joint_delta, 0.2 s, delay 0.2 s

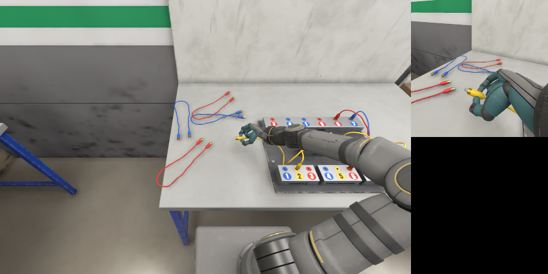R joints 78 41 67 121 34 20 -46, 480 23 85, -3 65 -76, 100 6 1, 4, tips 14 26 90, 16 48 92, 5 37 54. Torso joints 524. Base. Head 0 50. Camera 17 158 652, 64 0 -77, 0 -100 0

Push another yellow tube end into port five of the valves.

R595381544436484693547496t501507498i501494497m500500499 B500500500
